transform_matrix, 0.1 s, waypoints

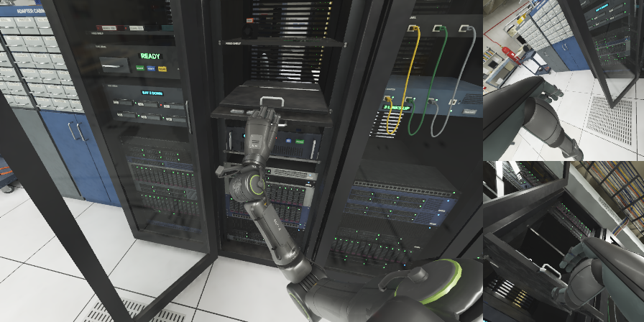R 658 -459 1054, 63 -76 -16, 14 -10 99, 47, tips 18 24 148, 25 88 149, 5 89 149, -15 89 145, -33 91 130. L 443 407 1183, 0 0 -100, -100 0 0, 114, tips 18 13 147, 25 -124 148, 5 -124 149, -15 -125 145, -33 -123 122. Camera 130 -47 1331, 72 -45 -53, -53 -85 0
right matrix: 0.762 0.140 0.632 0.658 0.646 -0.097 -0.757 -0.459 -0.045 0.985 -0.164 1.054; gripper: 0.047; thumb: 0.018 0.024 0.148; index: 0.025 0.088 0.149; middle: 0.005 0.089 0.149; ring: -0.015 0.089 0.145; little: -0.033 0.091 0.130
left matrix: 0.000 -1.000 -0.002 0.443 -1.000 0.000 0.000 0.407 0.000 0.002 -1.000 1.183; gripper: 0.114; thumb: 0.018 0.013 0.147; index: 0.025 -0.124 0.148; middle: 0.005 -0.124 0.149; ring: -0.015 -0.125 0.145; little: -0.033 -0.123 0.122

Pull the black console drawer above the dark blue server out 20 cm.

right matrix: 0.759 0.140 0.635 0.628 0.649 -0.091 -0.756 -0.422 -0.048 0.986 -0.160 1.061; gripper: 0.060; thumb: 0.018 0.016 0.148; index: 0.025 0.095 0.149; middle: 0.005 0.095 0.149; ring: -0.015 0.095 0.144; little: -0.033 0.097 0.130
left matrix: 0.000 -1.000 -0.001 0.443 -1.000 0.000 0.000 0.407 0.000 0.001 -1.000 1.183
